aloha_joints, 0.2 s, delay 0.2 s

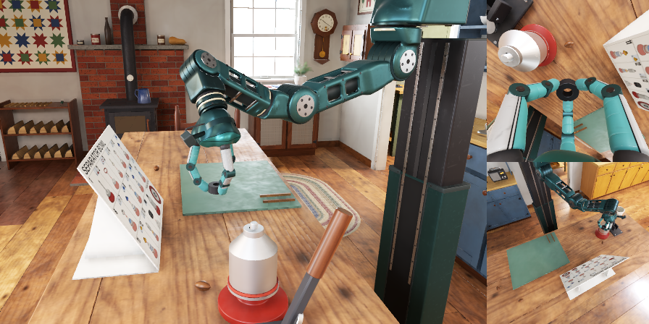R joints -8 68 49 43 -111 108, 642 153 229, 0 0 -100, 15 -99 0, 30, tips 0 -24 151, 20 11 152, -20 12 152. Torso joints 780. Base. Camera 871 883 525, -35 -89 -31, -93 37 0
[-0.144, 1.191, 0.856, 0.757, -1.939, 1.886, 0.20, 0.000, -0.024, 0.151, 0.020, 0.011, 0.152, -0.020, 0.012, 0.152, 0.780, 0.000, 0.000, 0.000]

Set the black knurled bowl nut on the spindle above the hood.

[-0.141, 1.189, 0.860, 0.760, -1.941, 1.886, 0.10, 0.000, -0.009, 0.144, -0.006, -0.004, 0.137, 0.005, -0.005, 0.136, 0.780, 0.003, 0.000, 0.155]
